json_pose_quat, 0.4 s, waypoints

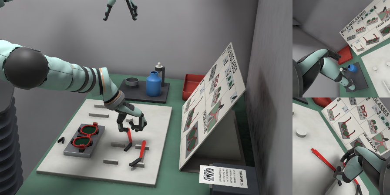R 555 -250 866, 0 -1 -100, 100 -6 0, 9, tips 15 24 90, 15 55 92, 6 37 62. L 559 34 1155, 0 0 -100, -100 0 0, 81, tips 13 10 103, 18 -89 104, 3 -90 105. Base. Camera 370 -1304 1472, 19 89 -41, 98 -20 3
{"right": {"position": [0.555, -0.250, 0.866], "rotation": [0.001, 0.728, 0.686, -0.002], "gripper": 0.009, "thumb": [0.015, 0.024, 0.090], "index": [0.015, 0.055, 0.092], "middle": [0.006, 0.037, 0.062]}, "left": {"position": [0.559, 0.034, 1.155], "rotation": [0.002, -0.707, 0.707, 0.000], "gripper": 0.081, "thumb": [0.013, 0.010, 0.103], "index": [0.018, -0.089, 0.104], "middle": [0.003, -0.090, 0.105]}, "base": [0.000, 0.000, 0.000]}

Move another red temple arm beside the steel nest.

{"right": {"position": [0.555, -0.249, 0.830], "rotation": [-0.002, 0.723, 0.690, -0.002], "gripper": 0.010}, "left": {"position": [0.558, 0.034, 1.155]}}
